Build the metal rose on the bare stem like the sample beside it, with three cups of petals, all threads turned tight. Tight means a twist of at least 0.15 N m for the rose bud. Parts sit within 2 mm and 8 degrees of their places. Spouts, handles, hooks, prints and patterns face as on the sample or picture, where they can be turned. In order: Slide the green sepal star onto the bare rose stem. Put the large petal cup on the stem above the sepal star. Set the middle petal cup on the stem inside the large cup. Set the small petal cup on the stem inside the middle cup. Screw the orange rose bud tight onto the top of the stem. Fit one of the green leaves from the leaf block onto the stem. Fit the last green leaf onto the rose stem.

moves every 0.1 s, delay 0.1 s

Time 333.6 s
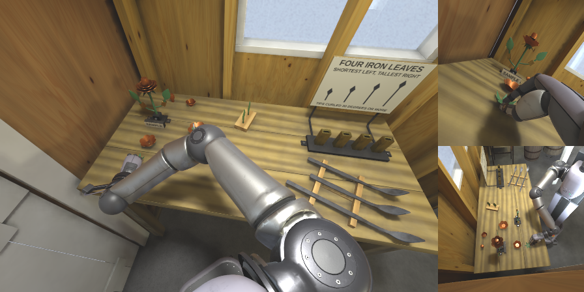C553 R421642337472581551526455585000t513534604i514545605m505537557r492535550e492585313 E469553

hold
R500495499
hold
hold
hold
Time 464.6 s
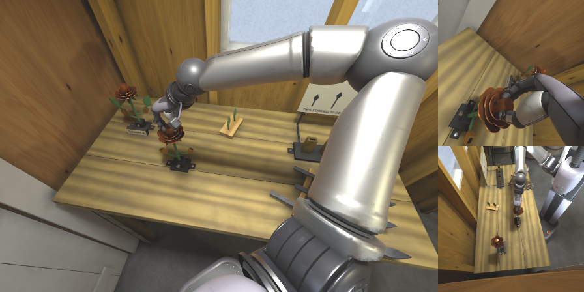C553 R463597338500600500411500545016t508524604i520551605m507554605r492535547e552532305 E469553

R500499500
Rt511524491
hold
R500499500500501499500t512524491i498490496
R500500500500510499500
R500500500500521499500t512524491
R500499500500522500500
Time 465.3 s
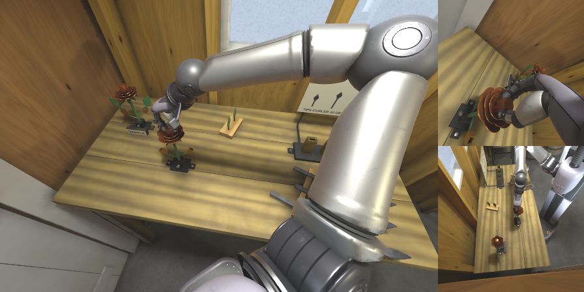C553 R463597338500600500412500547016t509524604i521551605m507554605r492536547e551531304 E469553

hold
R500499500500508500500
Rt512525490
hold
Rt501521492m498485493
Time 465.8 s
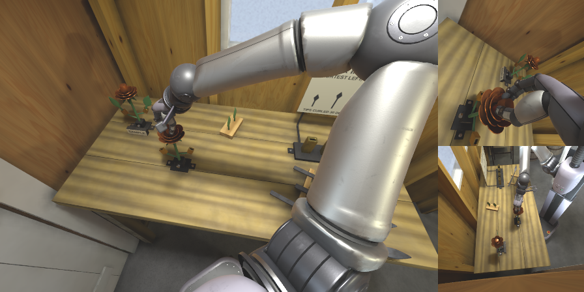C553 R463597338500600500422500563013t519526604i520550604m507554605r492536547e546524299 E469553

Rt496509496m498487494
Rt497495502i500498499m499497498
Rt499490504i501502501m501503501
Rt499489504i501504501m501504501
R504500500t499489503i500504500m501505500
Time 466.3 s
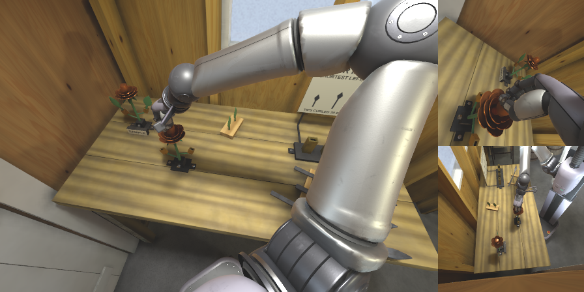C553 R463597338500600500423500563000t525540598i520548603m506552604r492536547e546523299 E469553

Rt498490503i500504500m500504500
Rt493488503i499506500m499504500r500499503
Rt489488503i499506501r500498505
Rt487489502i499506501r500498506
Rt491494501i500503501r500499505
